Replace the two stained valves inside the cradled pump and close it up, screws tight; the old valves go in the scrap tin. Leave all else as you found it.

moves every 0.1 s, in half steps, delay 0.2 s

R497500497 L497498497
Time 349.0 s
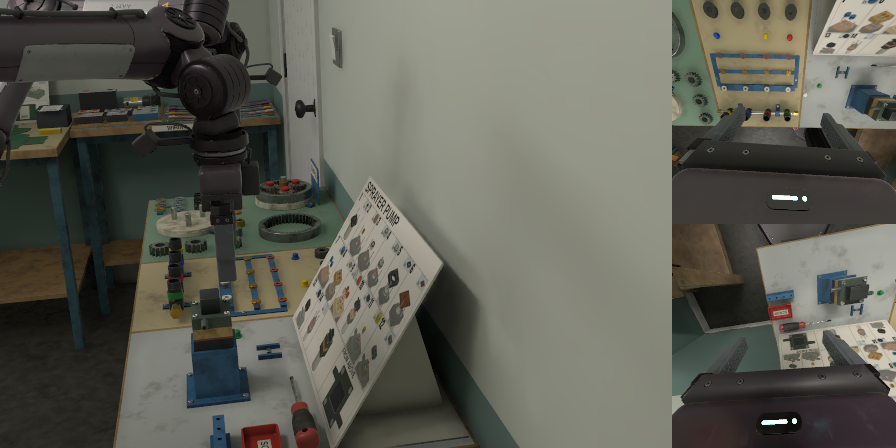C519 R464591481500600500489500599110e404518431 L450591598500600500511500401110e374523595

hold
L496496501
R499498497 L494494506499498497500
L490492511
L484490516497496497500
L484488518497494495500
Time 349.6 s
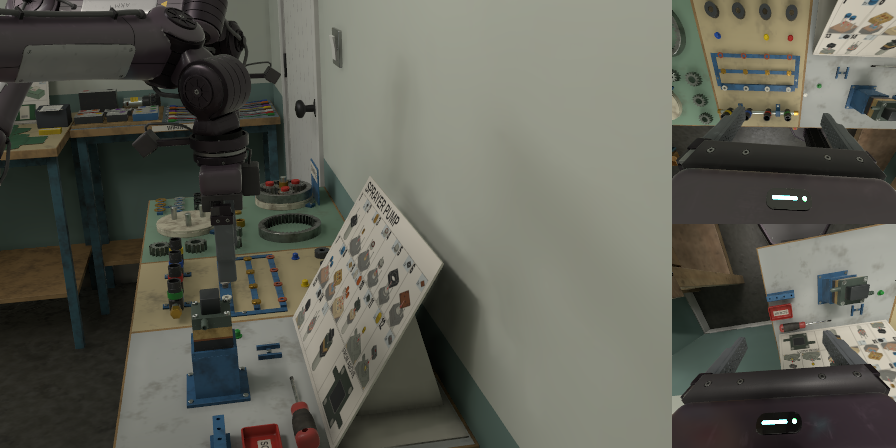C519 R464591480500600500489500599110e404518431 L450591599501600499512499401110e373523596

L481488521496494494500
L475486526494494494500
L472486529494494494500
L469488530492494493500e466502514
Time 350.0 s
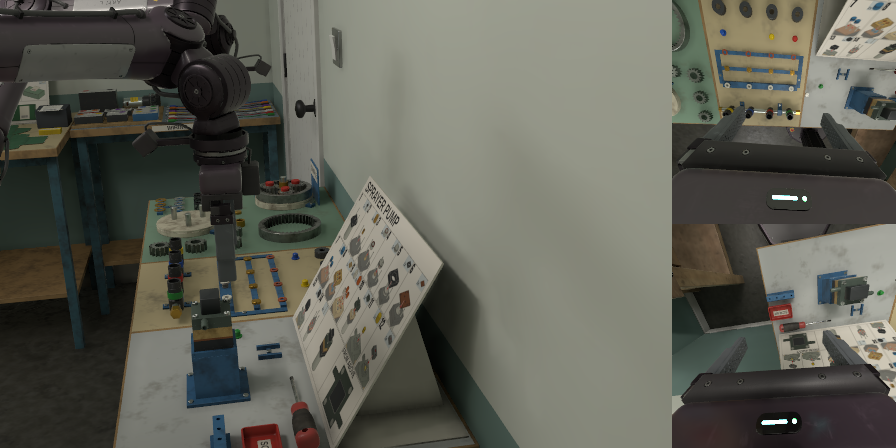C519 R464591481500600500489500599110e404518431 L446588604505600496516495401110e368524599

L467490529490492493500e461506517
L466492529489492490500e459514524
L464496526487494489500e456520526
L463500524486494491500
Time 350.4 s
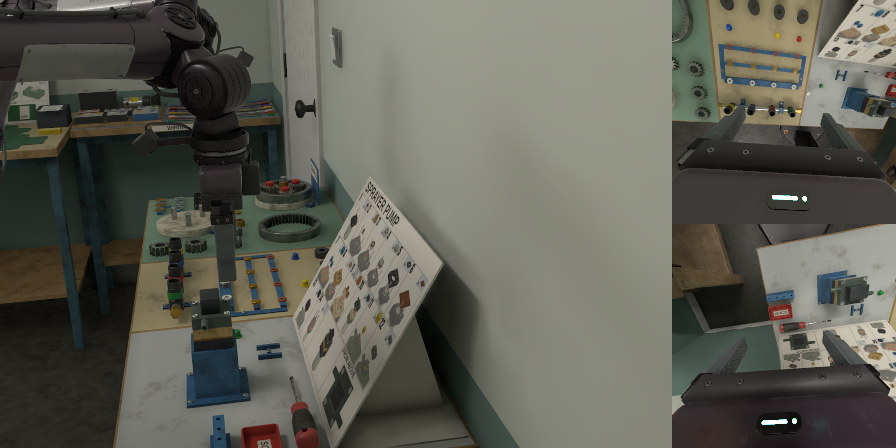C519 R464591481500600500489500599110e404518431 L440586611511599489521487403110e359525604

L464504520484494491500
L466508514483496488500e454536531
L468514509479500487500e455540530
L471518499479502487500e461548530
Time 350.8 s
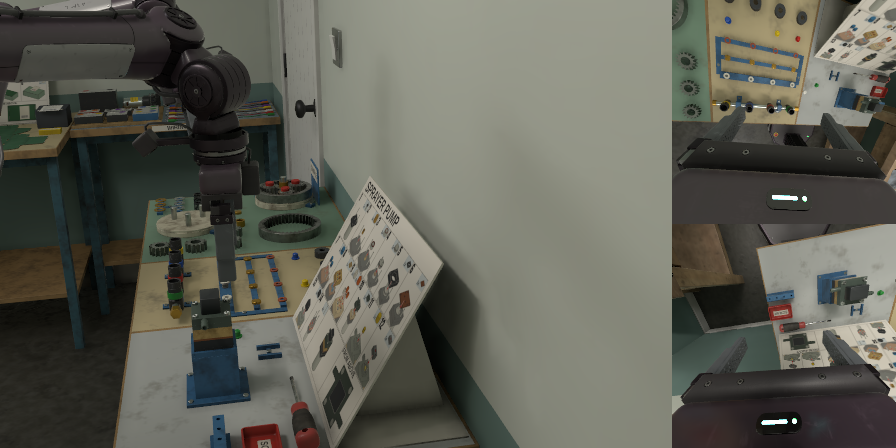C519 R464591481500600500489500599110e404518431 L432587617519596478523474406110e348531611

L478522491476504488500e467556529
L485522482476506488500e474560529
L490524472475508486500e481562527
L496524459475512486500
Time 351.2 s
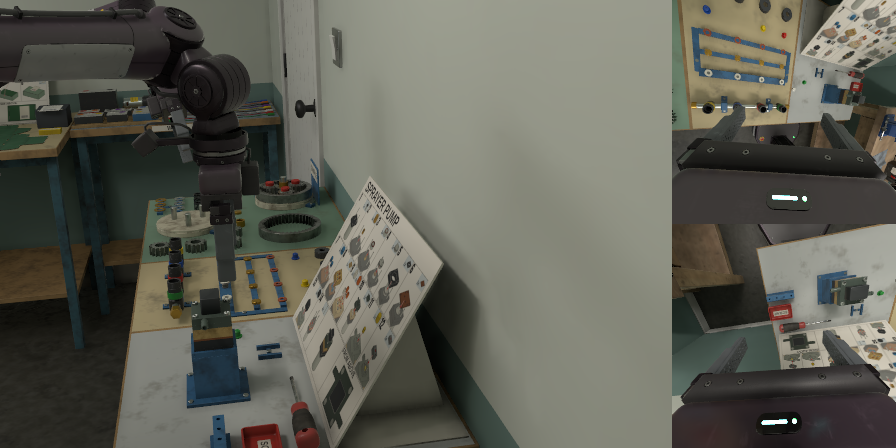C519 R464591481500600500489500599110e404518431 L427592617528588462518456412110e338542617

L504522449476516484500
L508520442478520484500
L512518437480522485500e517564518
L515514433484522484500e524566516
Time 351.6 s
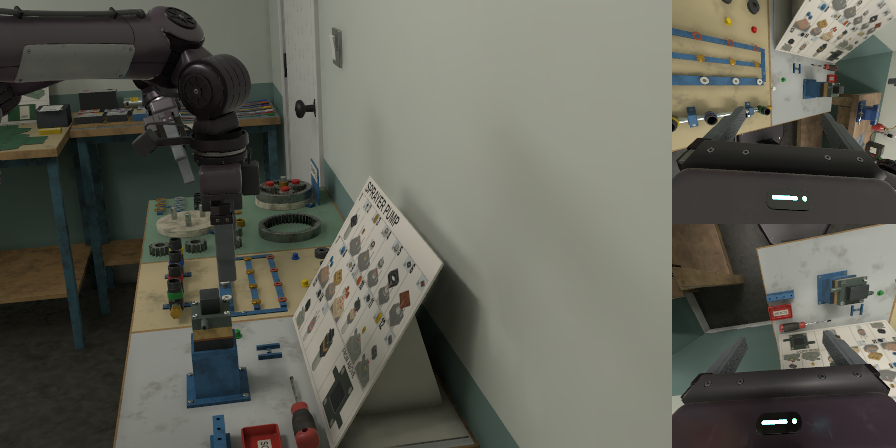C519 R464591481500600500489500599110e404518431 L428597608533575443503439421110e334558623

L518512432488524484500e529560514
L518510432493526483500e536550512
L517510434497526482500e544544508
L519506435501526484500e543538503
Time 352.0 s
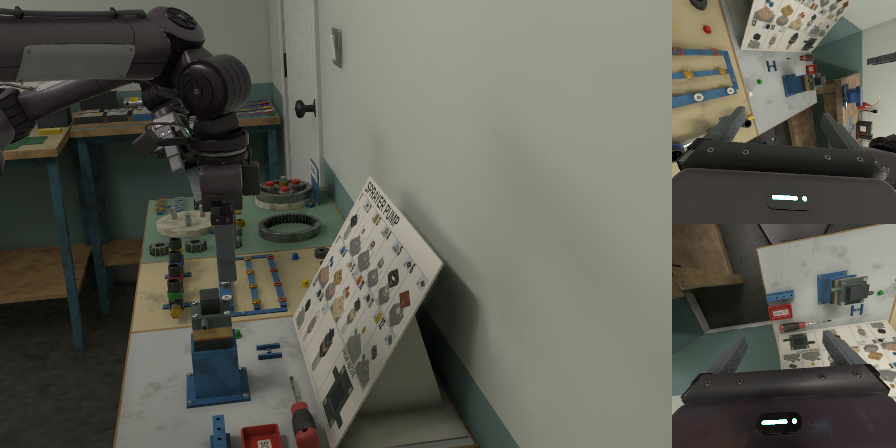C519 R464591481500600500489500599110e404518431 L431600595530566431485432429110e338571626

L517506434503526484500e546530502
L516504436506526483500e548522501
L516502436510528482500e552514500
L514500435512528483500e553502498
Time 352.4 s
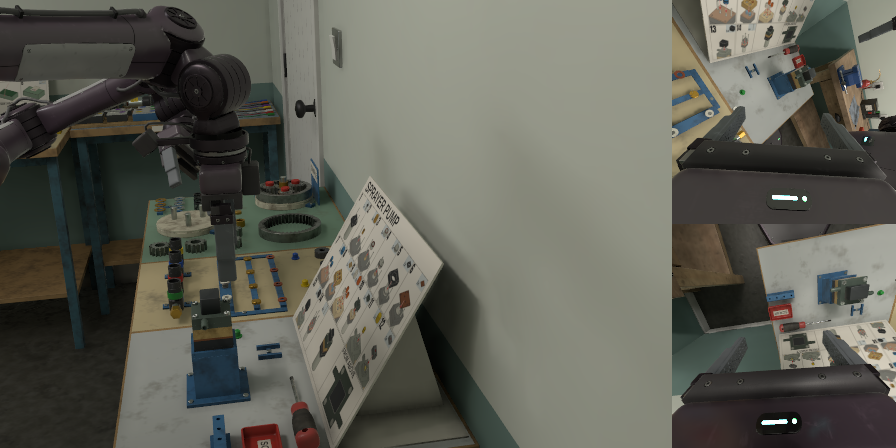C519 R464591481500600500489500599110e404518431 L436602580522562425459436435110e347578628

L514496437514528483500e554494494
L509496438516528482500e551488491
L508494442518528483500e551478493
L506494447520528483500e552472487
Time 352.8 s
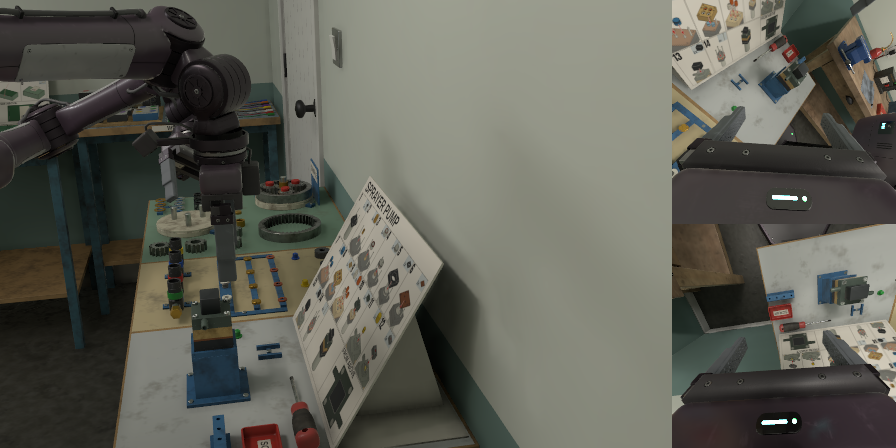C519 R464591481500600500489500599110e404518431 L440603568515566426441446440110e358579627

L505494453523526482500e547468486
L503496459523526482500e538462487
L500496466524524483500e532456485
L500496473526522485500e533456483
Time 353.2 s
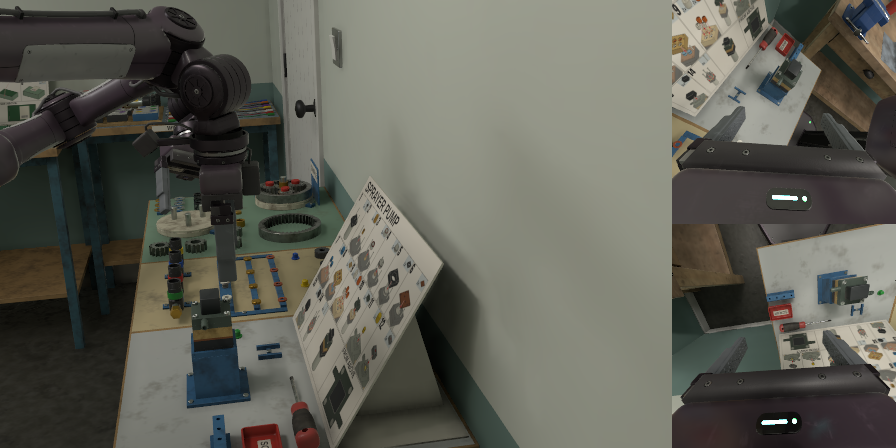C519 R464591481500600500489500599110e404518431 L442602555509576436421467449110e368573625

L500496479526520485500e527454481
L502496488526518485500e521450480
L500494494528518486500e517448480
L500494500528516486500e513450479
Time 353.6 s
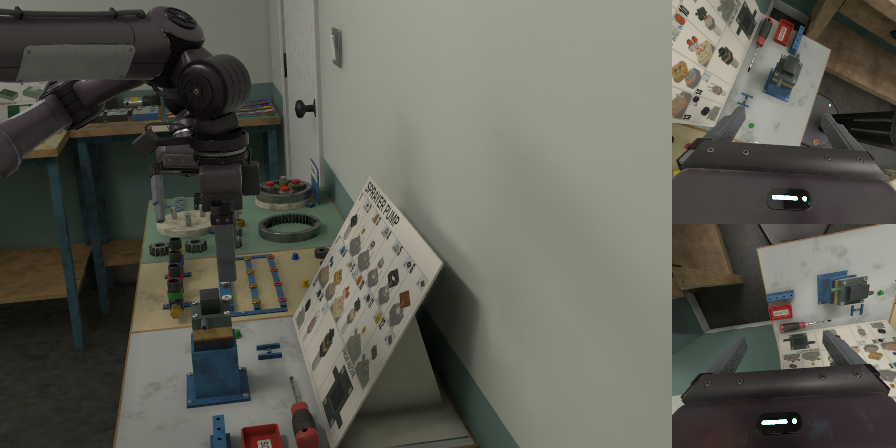C519 R464591481500600500489500599110e404518431 L442601550509586450410486459110e374563621

L501492504527514488500e507450479
L503492509525512489500e503450478
L502490513525510489500e499452479
L501490515525508489500e496456480
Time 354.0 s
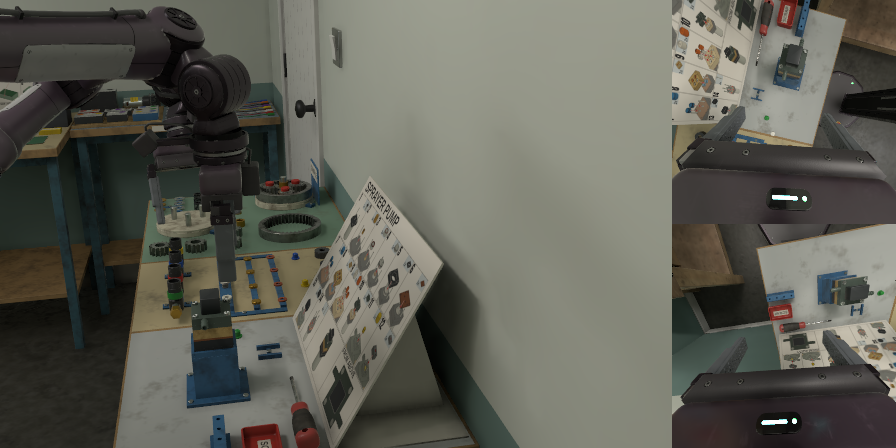C519 R464591481500600500489500599110e404518431 L443600551513594467405502468110e375553617

L500488519524506491500e496460480
L501488521522504490500e494462479
L501488521520504492500e489464482
L500486521519504493500e491468482
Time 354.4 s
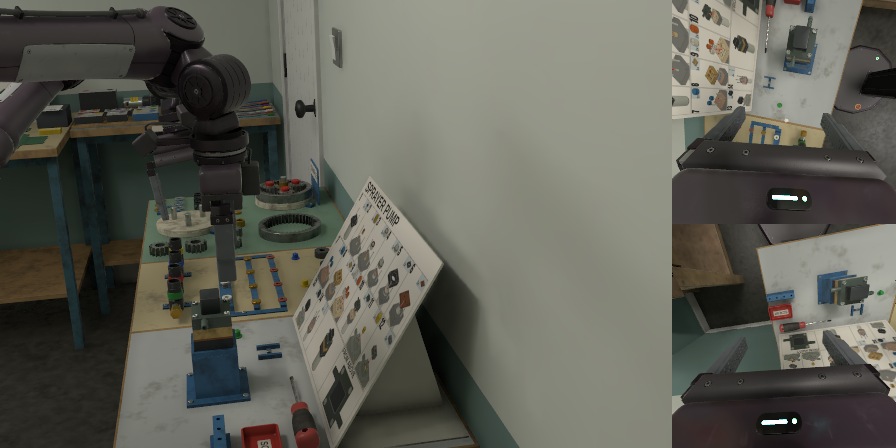C519 R464591481500600500489500599110e404518431 L444598555519597484404515475110e374543613

L500486519516504495500e493472483
L501488517514502494500e492476485
L499488516513500494500e492478487
L497490516512500495500e493482489
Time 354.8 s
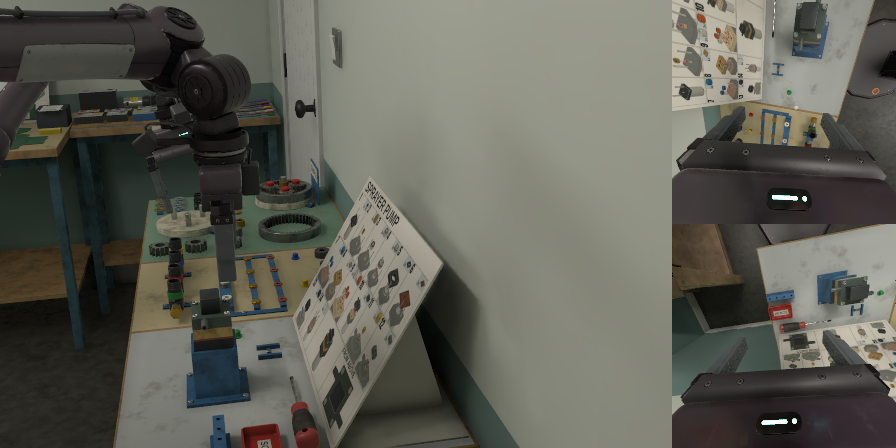C519 R464591481500600500489500599110e404518431 L445596560524597496404522481110e371536610

L498490512509502497500e497486489
L499492508507500498500e499490491
L498494506e500492494
L497498501503500499500
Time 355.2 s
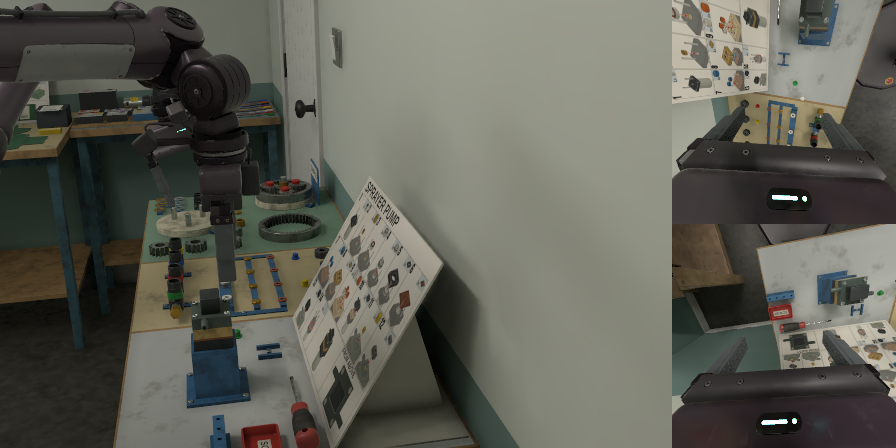C519 R464591481500600500489500599110e404518431 L445594564527596503405527483110e369532608

L498498499
hold
hold
hold
hold
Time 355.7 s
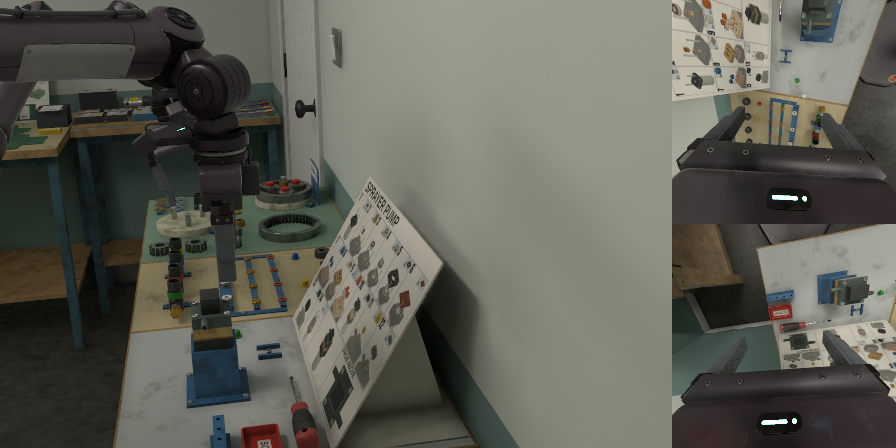C519 R464591481500600500489500599110e404518431 L445593565527596505405528484110e368531607

L497498497
L495498496
hold
L497498497
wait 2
R494494498506484496460 L510508474500500500460
R492488499511464491460 L527518450500500500460
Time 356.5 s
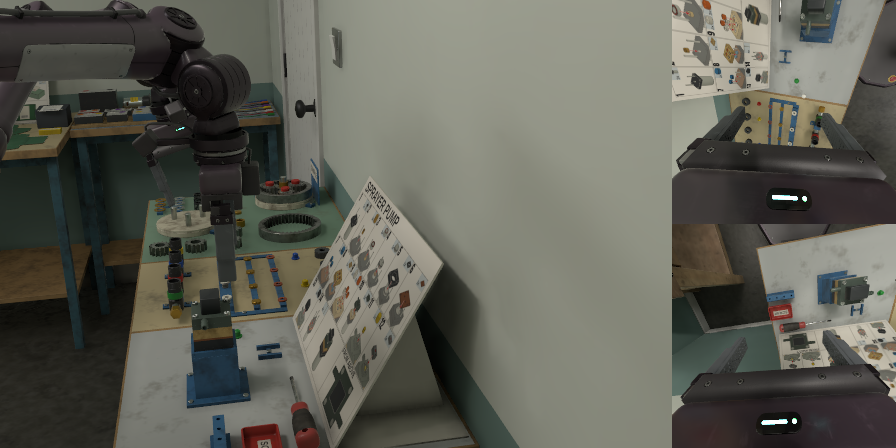C519 R464591481500600500489500599110e404518431 L444593564527596505405528484110e368531607

R489484494516448488460 L542528421500500500460
R487480494519436485460e487512431 L552534403500500500500e576482432
R485478495521428481468e489524423 L555540396500500500460e582486421
R484476497521426480500e491530424 L556540396500500500463e581496417
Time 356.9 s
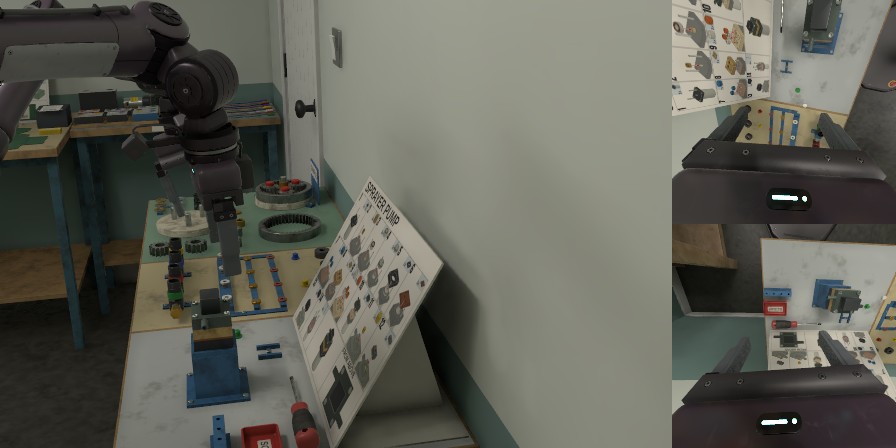C519 R463589481504600507465495594092e402518423 L450597555527596505405527483096e376529601

R483474501521426475500e490534427 L556540396e579506412
R481474500519426473500e490538432 L556540398e574514406
R481474500519426473500 L556538398e569522402
R481474500520428471500e491542443 L558540399e562528398
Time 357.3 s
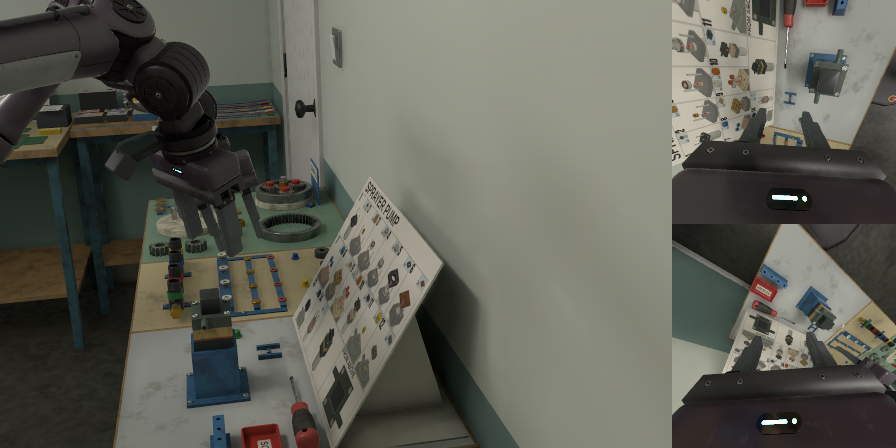C519 R460584480511596528420492559060e399524405 L463606532526596505405527483045e394527583

R481472500519428466500e492546447 L557546403e554538398
R480472498520430464500e486540453 L553556408e547548400
R479474500520432464500e481534460 L543574424
R479472501519434462500e482532465 L534588441
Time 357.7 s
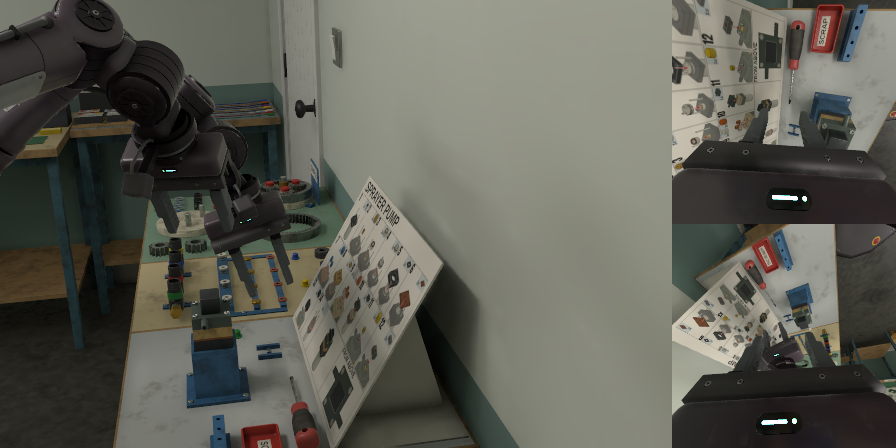C519 R457579480511588545401505515060e396533392 L474614512526596505405527483044e407533560

R496498505500500500500e503498503 L497498503500500500500
Re513484519
hold
hold
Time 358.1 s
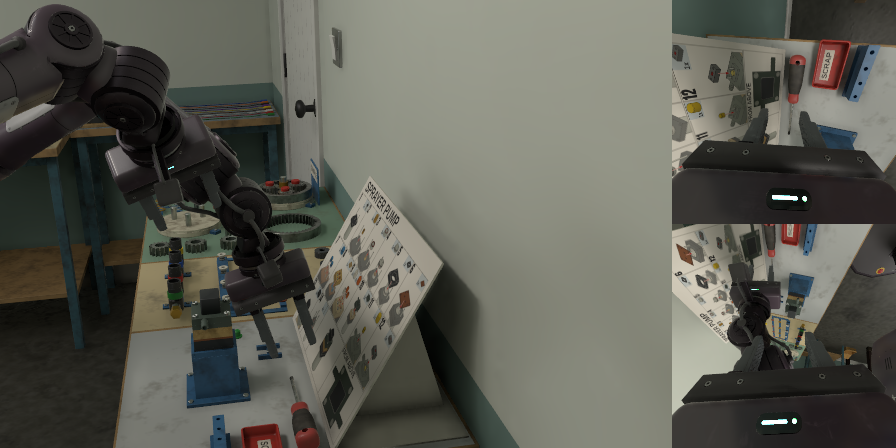C519 R454575478508580559406526478060e392538386 L481627498525597506405526484044e413541548

hold
R501498492501498498500
R495488475503488490500
R488476458508476482500e483534467
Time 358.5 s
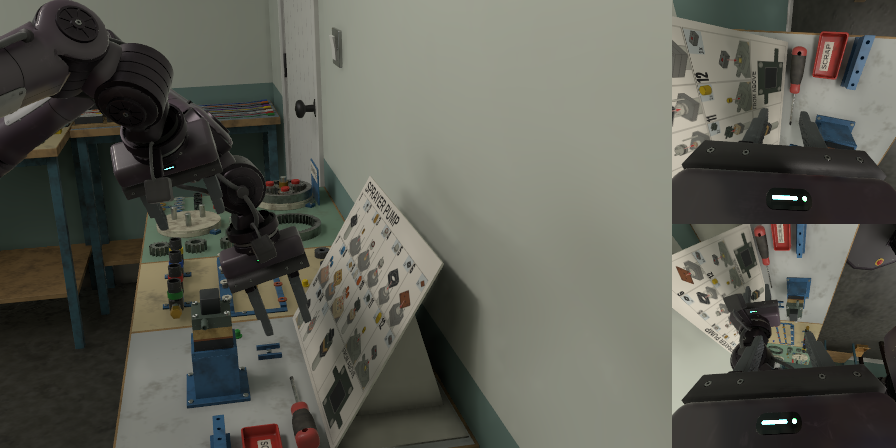C519 R454576480509582557404522483060e393537387 L480624500526596505405526484044e412539550

R482468457516458469500e484552459
R482464465520442458500e485554462 L498500499
R484464484522434452500e490540474 L508510488
R483466501522434450500e492526485 L516526478499500497500
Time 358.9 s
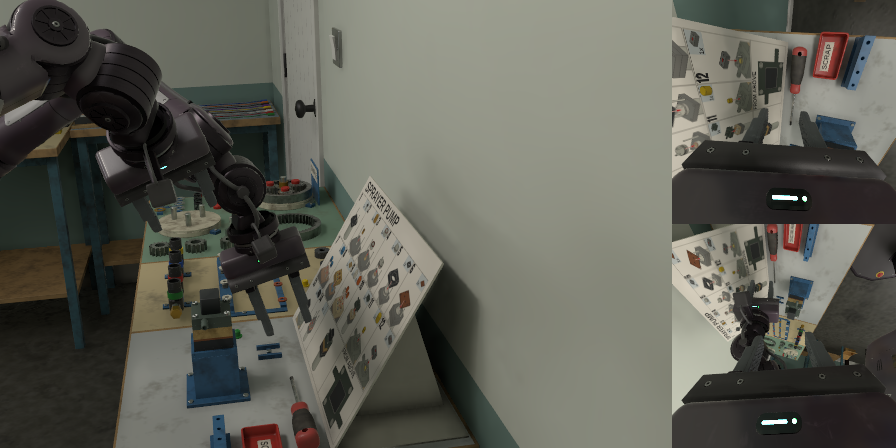C519 R453571472509576564413537468060e389544380 L480624500526596505405526484044e412539550

R482470509521440454500e496514492 L517550478
R482474509519448462500 L512568483
R486482506514460471500 L505570491
R489486503511472480500 L501564498
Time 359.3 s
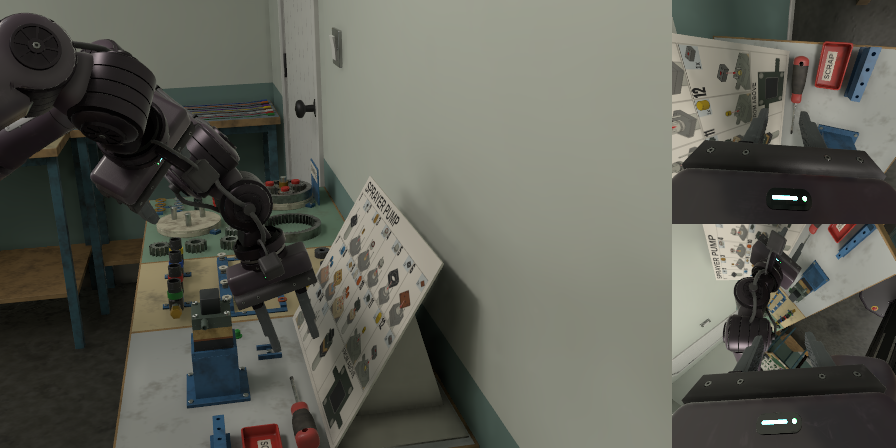C519 R449564470499563578454569444060e387551376 L483630496527596505405527483044e414543546

R492492504505486491500 L497548503
L495532503
R495498503 L497514503
L497504501
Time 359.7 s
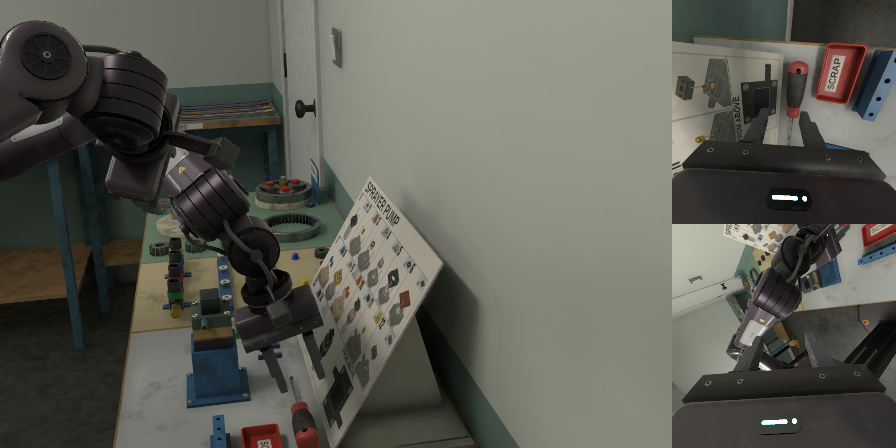C519 R448561470491557582479579442060e387551376 L485644495527596505405527484044e417551544

R497498501 L497498501
hold
hold
hold
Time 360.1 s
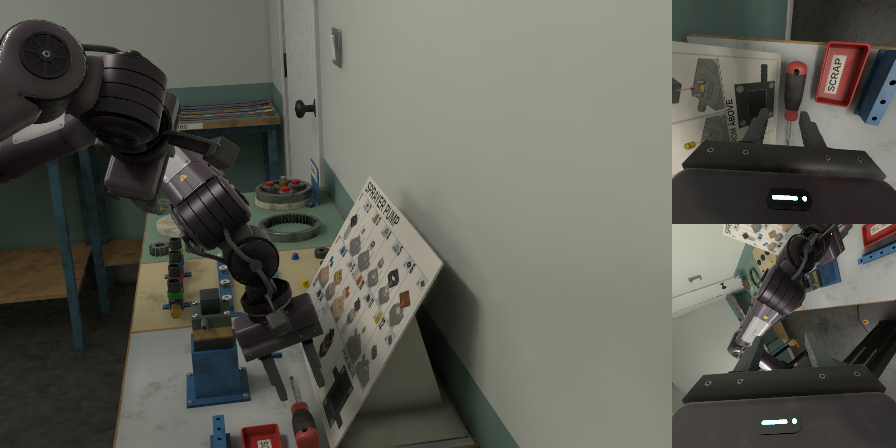C519 R448561470491557582479579442060e387551376 L484646495527596505405527484044e418553544

hold
hold
R494498504 L496498505
hold
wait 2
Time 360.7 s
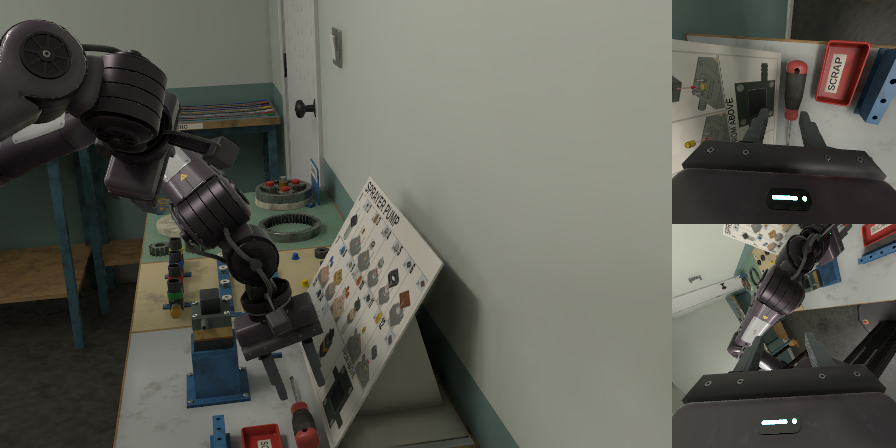C519 R447561471491557581479579442060e387551376 L484646495527596505405527483044e418553544

hold
L496512501500502500500
L494526500
R497498503 L496538501500502500500e510534501
L497542501
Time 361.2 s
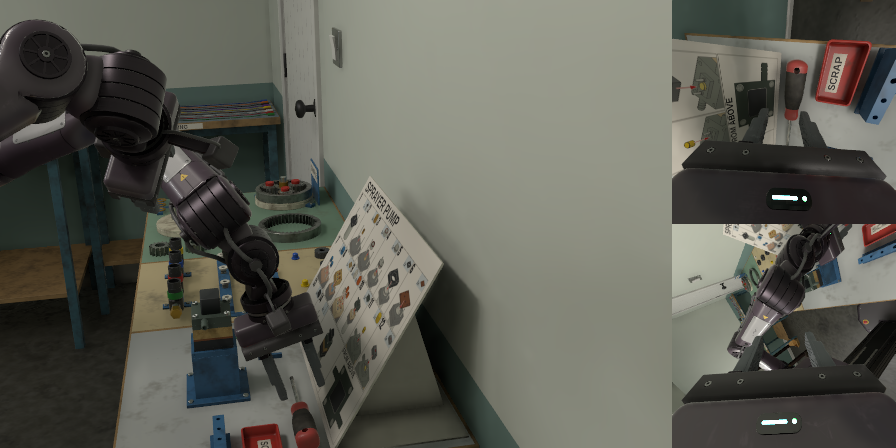C519 R447561471491557581479579442060e387551376 L484647495527596505405527484044e418553544

L497538501
L497528501
L497514501
L497504503
